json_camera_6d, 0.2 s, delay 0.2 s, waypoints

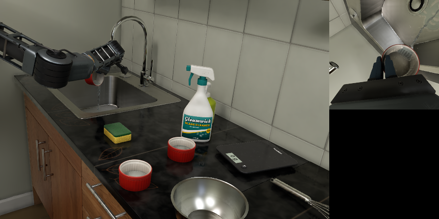R -300 -186 1477, -43 21 88, -22 92 -33, 12. Camera 1370, 8 -93 -37
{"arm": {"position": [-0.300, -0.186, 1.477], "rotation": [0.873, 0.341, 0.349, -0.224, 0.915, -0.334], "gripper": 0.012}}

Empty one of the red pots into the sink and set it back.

{"arm": {"position": [-0.287, -0.199, 1.468], "rotation": [0.623, 0.597, 0.505, -0.556, 0.792, -0.251], "gripper": 0.000}}
